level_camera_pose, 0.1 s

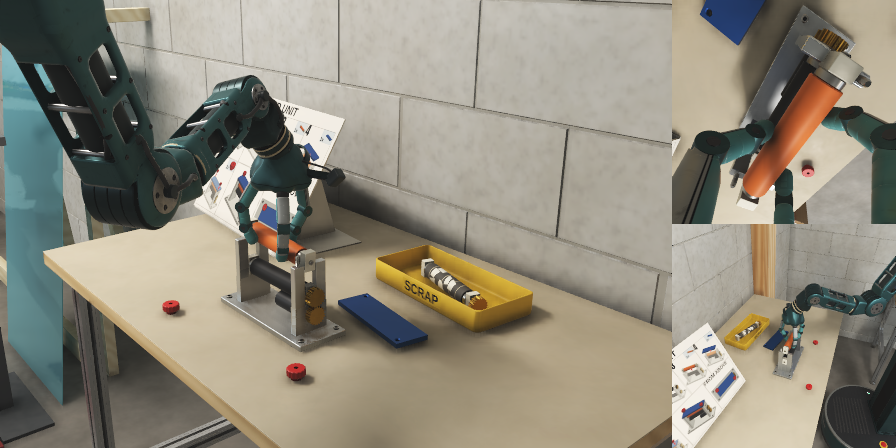R -91 417 1105, -5 100 5, -77 0 -63, 56, tips 0 -19 155, 39 23 153, -39 23 153. Base. Camera 552, 0 33 94, 100 0 0
R477604526495600505423500437056t500500500i500500500m500500500 B500500500

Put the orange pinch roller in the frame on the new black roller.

R478606526495600505423500437042t500511496i494496499m506497499
